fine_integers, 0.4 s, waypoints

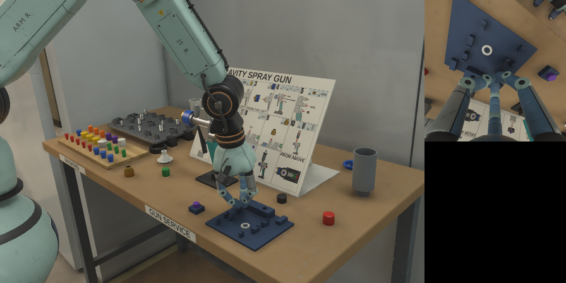R 394 -278 824, 14 0 -99, 1 100 0, 0, tips 0 -7 147, 7 4 147, -8 4 147. Base. Camera -167 -835 1268, 62 70 -35, 73 -68 -7
39395,-27842,82383,181,29989,32,21,0,-695,14654,746,381,14724,-819,373,14667,0,0,0

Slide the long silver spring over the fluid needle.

43236,-23310,88882,39,30466,-1905,0,0,-418,14466,61,39,14376,-235,124,14454,-2,10,3
